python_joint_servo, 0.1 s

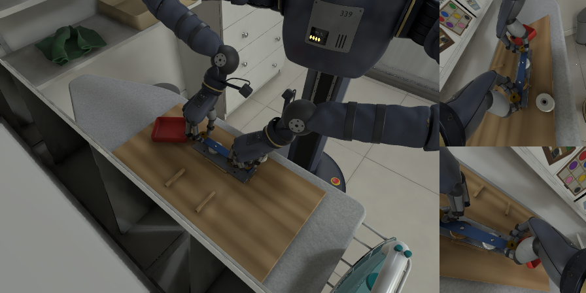R joints 107 51 -125 135 45 -78 112, 445 -216 935, -1 0 -100, 94 -34 -1, 17, tips 17 30 124, 23 61 125, 6 64 125, -10 40 60, -21 40 54. L joints 90 24 -103 105 73 -43 22, 472 -56 934, 0 1 -100, -40 92 1, 18, tips 14 -31 124, 24 -63 125, 5 -63 125, -10 -40 59, -21 -40 54. Torso joints 702. Base. Camera 859 129 1536, -52 -36 -78, -52 85 -5
right.servo_j([1.863, 0.898, -2.189, 2.350, 0.789, -1.367, 1.963])
right.gripper.move(0.017)
right.move_thumb(0.017, 0.030, 0.124)
right.move_index(0.023, 0.061, 0.125)
right.move_middle(0.006, 0.064, 0.125)
right.move_ring(-0.010, 0.040, 0.060)
right.move_little(-0.021, 0.040, 0.054)
left.servo_j([1.571, 0.415, -1.799, 1.833, 1.276, -0.743, 0.383])
left.gripper.move(0.018)
left.move_thumb(0.014, -0.031, 0.124)
left.move_index(0.024, -0.063, 0.125)
left.move_middle(0.005, -0.063, 0.125)
left.move_ring(-0.010, -0.040, 0.059)
left.move_little(-0.021, -0.040, 0.054)
torso.move(0.702)
base.move(0.000, 0.000, 0.000)

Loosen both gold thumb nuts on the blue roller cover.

right.servo_j([1.867, 1.063, -2.206, 2.363, 0.702, -1.115, 1.577])
right.gripper.move(0.002)
right.move_thumb(0.015, 0.042, 0.121)
right.move_index(0.022, 0.056, 0.124)
right.move_middle(0.006, 0.059, 0.123)
right.move_ring(-0.010, 0.040, 0.058)
right.move_little(-0.021, 0.040, 0.053)
left.servo_j([1.468, 0.393, -1.690, 1.915, 0.936, -1.008, 0.898])
left.gripper.move(0.003)
left.move_thumb(0.017, -0.043, 0.121)
left.move_index(0.023, -0.057, 0.123)
left.move_middle(0.006, -0.059, 0.123)
left.move_ring(-0.010, -0.041, 0.058)
left.move_little(-0.021, -0.040, 0.053)
